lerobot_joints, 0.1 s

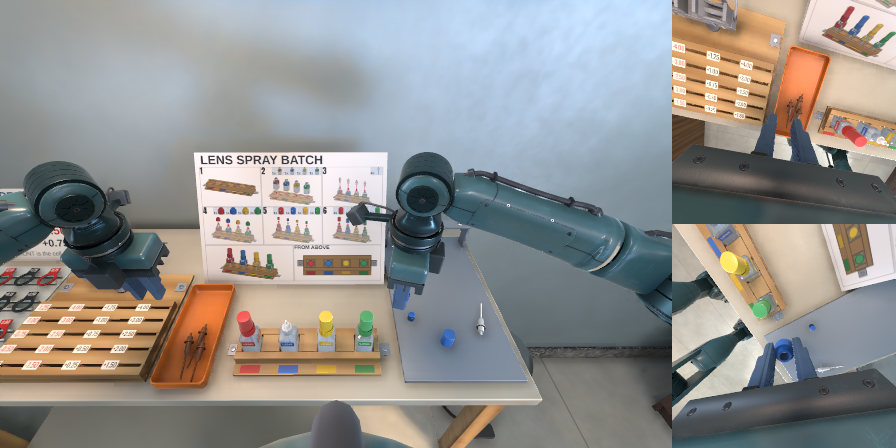R joints 70 33 -72 109 77 -102 -2, 413 -105 962, -1 0 -100, 97 -26 -1, 24. L joints 47 63 -44 117 72 -99 -135, 417 308 962, 11 1 -99, 2 -100 0, 20. Torso joints 425. Base. Head 0 40. Camera 114 0 1362, 76 0 -64, 0 -100 0
{"right_j1.pos": 70.3, "right_j2.pos": 32.7, "right_j3.pos": -72.2, "right_j4.pos": 109.0, "right_j5.pos": 77.1, "right_j6.pos": -101.8, "right_j7.pos": -2.3, "right_grip.pos": 22, "left_j1.pos": 47.1, "left_j2.pos": 63.1, "left_j3.pos": -44.4, "left_j4.pos": 116.6, "left_j5.pos": 71.7, "left_j6.pos": -98.8, "left_j7.pos": -135.3, "left_grip.pos": 18, "t1.pos": 424.7, "forward.pos": 0.0, "left.pos": 0.0, "turn_left.pos": 0.0, "pan.pos": 0.1, "tilt.pos": 40.1}

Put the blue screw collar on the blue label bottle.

{"right_j1.pos": 72.8, "right_j2.pos": 25.3, "right_j3.pos": -74.9, "right_j4.pos": 105.6, "right_j5.pos": 77.5, "right_j6.pos": -101.4, "right_j7.pos": -23.7, "right_grip.pos": 14, "left_j1.pos": 47.1, "left_j2.pos": 63.1, "left_j3.pos": -44.4, "left_j4.pos": 116.6, "left_j5.pos": 71.7, "left_j6.pos": -98.8, "left_j7.pos": -135.3, "left_grip.pos": 18, "t1.pos": 424.3, "forward.pos": -0.2, "left.pos": -0.2, "turn_left.pos": 0.0, "pan.pos": 0.0, "tilt.pos": 40.1}
